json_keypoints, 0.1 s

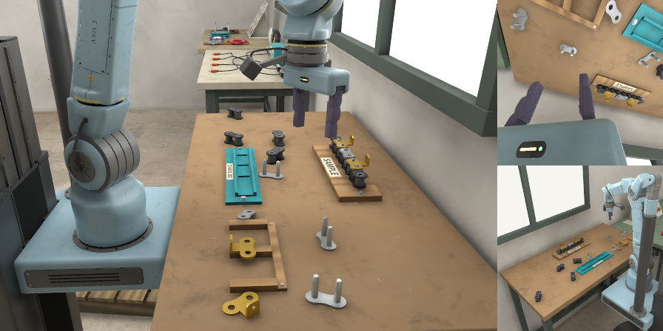R 431 -154 211, -2 -5 -100, -54 84 -3, 61. Camera 316 -816 422, 4 92 -40, 100 -5 0
{"arm": {"points": [434.1, -147.4, 331.3, 453.1, -187.8, 212.8, 409.5, -119.8, 210.2]}}

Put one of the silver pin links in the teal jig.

{"arm": {"points": [433.0, -189.5, 306.1, 455.4, -227.3, 187.8, 403.2, -169.7, 185.1]}}
